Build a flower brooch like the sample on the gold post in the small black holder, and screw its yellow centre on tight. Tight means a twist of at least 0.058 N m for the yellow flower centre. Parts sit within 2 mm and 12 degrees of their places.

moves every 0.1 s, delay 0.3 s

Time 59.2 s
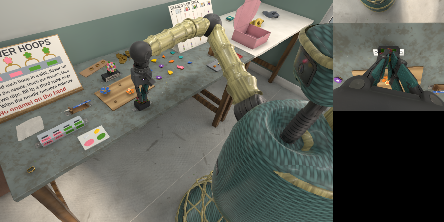C546 R479658420500600500406500467008e564605505

R500500499500551501500
R500500500500551500500e501494498
R500500500500551500500
R500500500500550500500
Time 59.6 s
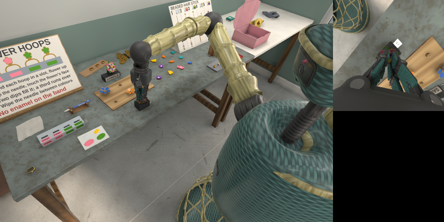C546 R479658420500600500410500543008e565602504

R501499500500551500500e502493498
R500499499501551501500
R500500499501551501500e502492497
R500499499500551500500
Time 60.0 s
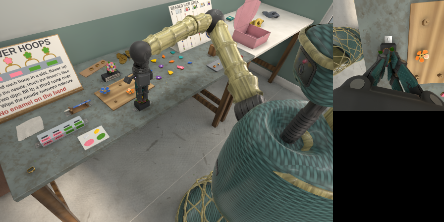C546 R479658420500600500457500590008e566598503

R500500500500551500500e503490497
R500499500500551501500
R500499500500550501500e503492497
R500500500500551500500
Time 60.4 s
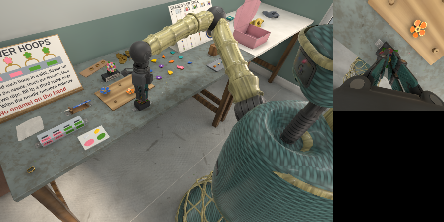C546 R479658420500600500543500590008e566595502

R500500500500551500500e502490496
R500499500501551500500
R500500500500550501500e503489495
R500499500500545501500
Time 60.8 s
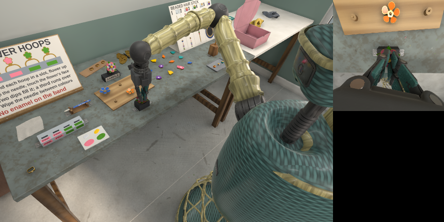C546 R479658420500600500594500534008e568590501

R501499500500538500509e502491496
R500500499501523500500
R500500499501508500500
hold
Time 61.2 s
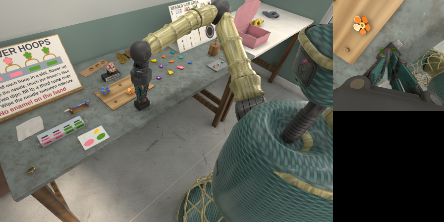C546 R479658420500600499593500464008e569585499

R500499500500498500500
R500499500500486500500
R500499500500470500500e499510504
R500499499500459500500
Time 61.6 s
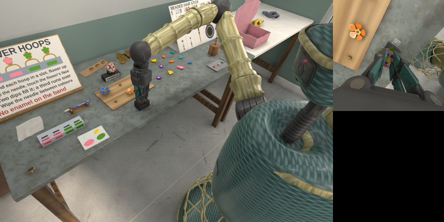C546 R479658420500600500587500451017e569584498

R500499499500452499500e497512506
R500498499500450499500
R500500500500449500500e497513505
R500500500500449500500
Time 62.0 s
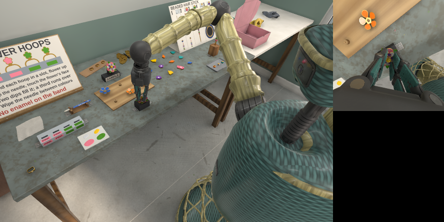C546 R479658420500600500600500498017e569587499

R500500500500449499500e497511504
R500500499500449499500
R500500499500450500500e497511504
R500499499500450500500
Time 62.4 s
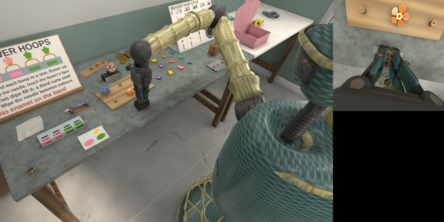C546 R479657420500600500572500570017e567592501

R500500500500450499500
R500500499500450499500e497509503
R500500499500449500500
R500500500500449500500
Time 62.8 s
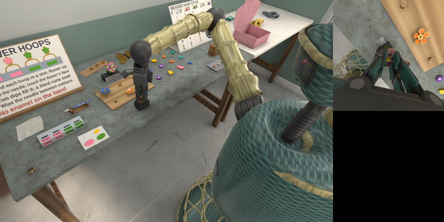C546 R479657420500600500502500600017e566596503

R500500500500449500500e499509503
R500500499500449499500
R500500500500450499500e497509502
R500499500500450500500
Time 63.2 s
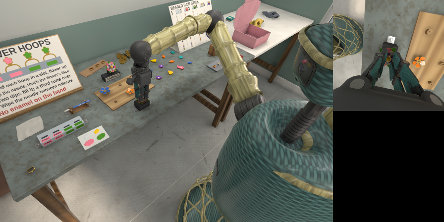C546 R479658420500600500439500579017e565599504

R501500499500449500500
R500500499500449500500e497508502
R500499499500449500500
R500500500500449499500
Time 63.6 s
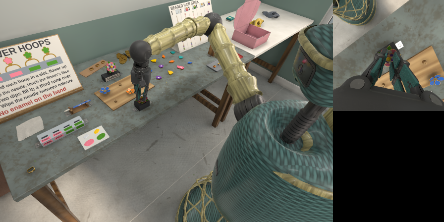C546 R479658421500600500400500504017e564603505

R500500500500449499500e497507501
R500500499500449500500
R500500500500449500500
R500500500500449500500e498507501
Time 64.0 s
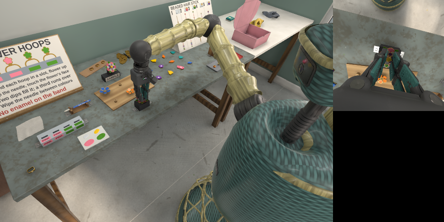C546 R479657420500600500427500432017e563606505

R500501499500454500500
R500502500500460499500
R500500500500474500500
R500500499500489500500
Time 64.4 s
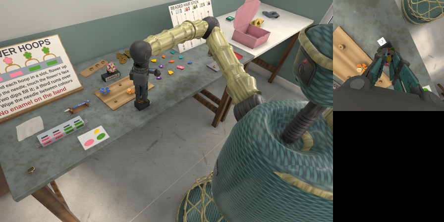C546 R479658420500600500496500400017e563609506

hold
hold
hold
hold
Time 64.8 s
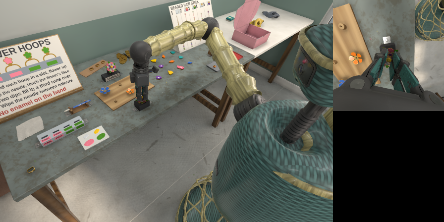C546 R479658421500600500528500404017e562610506

R500499499
hold
hold
R500500499500500500491
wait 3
R501499499500501500500
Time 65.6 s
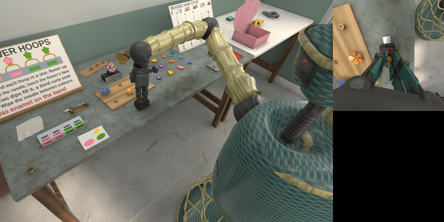C546 R479658420500600500527500404014e562610506

R501499499500512500497e499502500
R500499500500527500500
R500500500500539500500
R500499499500546501500e502495499
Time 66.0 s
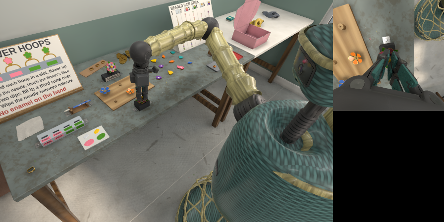C546 R480658420500600500524500403008e562610506

R500499499501549501500
R500500500500551500500
R500499499500551500500e501495499
R500499499500551500500
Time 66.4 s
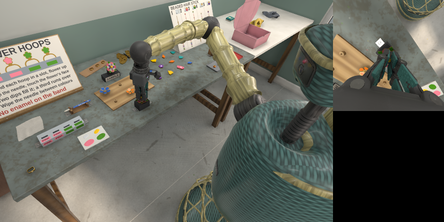C546 R479658420500600500464500407007e563609506

R500500500500551501500
R500499500501551501500e502494499
R500499499501551500500
R500500499500551500500
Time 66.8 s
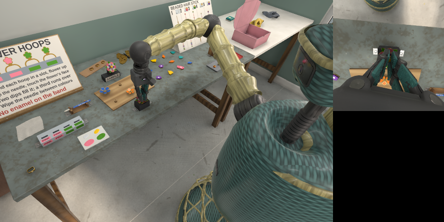C546 R479658420500600500408500460007e563606505

R500500499500551501500e502495499
R500499500500550501500
R500500500500551500500
R500499499500551500500e502492498
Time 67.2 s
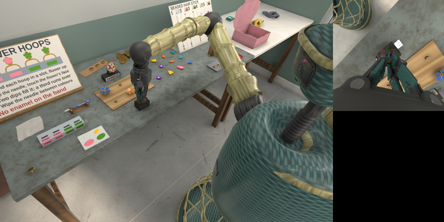C546 R479658420500600500404500527007e564602504

R500499499500551500500
R500500500500550500500e502493498
R500499500501551501500
R500499499501551501500e502492497
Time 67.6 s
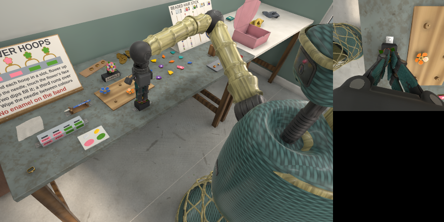C546 R479658420500600500451500587007e565599504

R500499499500551500500
R500500500500551500500
R501499500500551501500e503491497
R501499499500550501500
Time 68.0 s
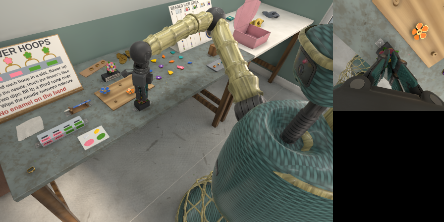C546 R479658420500600500535500594007e566596502

R500500500500551500500e502490496
R500500499500551500500
R500499499500551501500e503489495
R500499500500547501500
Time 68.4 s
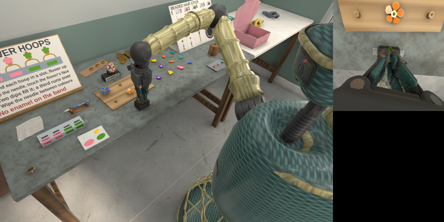C546 R480658420500600500591500542007e567591501

R500500500500542500500e503490496
R500499499500530500510
R500499500501514500500
hold
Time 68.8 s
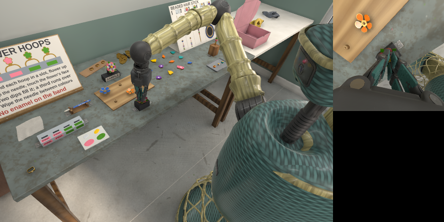C546 R479658420500600500595500469007e569586499

hold
R500500500500491500500
R500499499500476500500e499509505
R500499499500463499500
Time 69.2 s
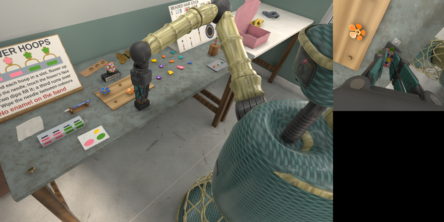C546 R479658420500600500587500451017e569584498

R500499500500454499500e497513506
R500498499500450500500
R501500499499449500500e498512505
R500500499500450499500
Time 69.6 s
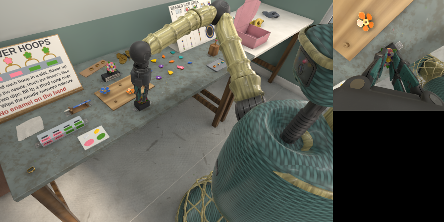C546 R479658420500600500600500491017e568586499

R500500500500450499500e496512504
R500500499500449500500
R500500500500449500500e497512504
R500499500500449499500
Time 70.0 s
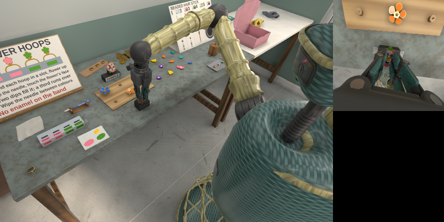C546 R480658420500600500583500556017e567591501

R500500499500449499500
R500500499500450500500e497510503
R500500500500450500500
R500500500500449500500
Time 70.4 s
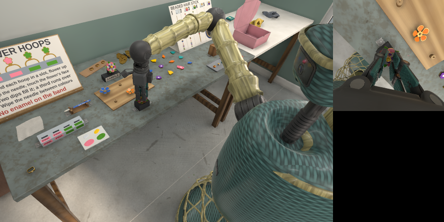C546 R479658420500600500519500598017e566596503

R500499499500449500500e498508502
R500499499500449499500
R500500500500449499500
R500500500500449500500e498508502
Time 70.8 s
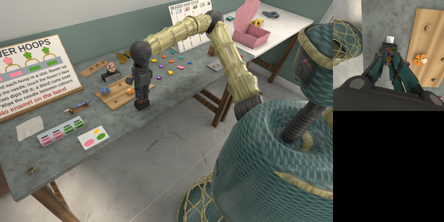C546 R479658420500600500437500578017e565600504

R501500499500449500500
R500500499500450500500e497508502
R499499499500450500500
R500500500500450499500
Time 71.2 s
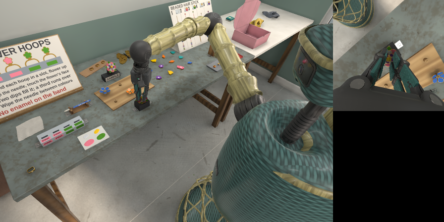C546 R480658420500600500401500510017e564603505

R500500500500449499500e498508502
R500500500500449500500
R500500500500449500500
R501500499500449500500e498507501
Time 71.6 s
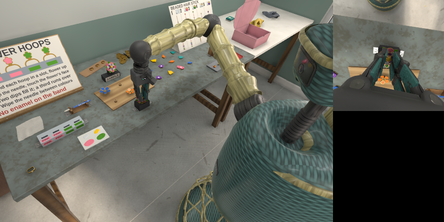C546 R479657420500600500422500438017e563605505

R500501499500451500500
R500502500500457500500
R500501499500467500500
R500499499500483500500
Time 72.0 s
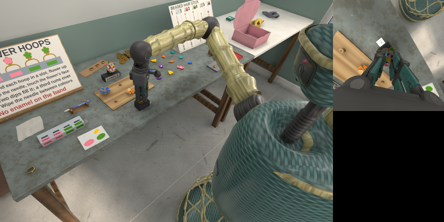C546 R480658420500600500488500401017e562609506

hold
hold
R500500500500500500490
hold
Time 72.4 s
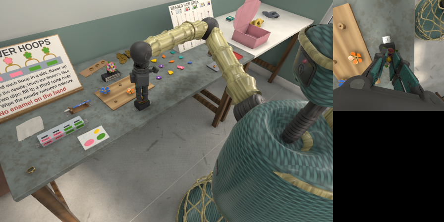C546 R479658420499600500528500404017e562610506

hold
hold
R500500499500502500500
R500500499500513500500e498503500
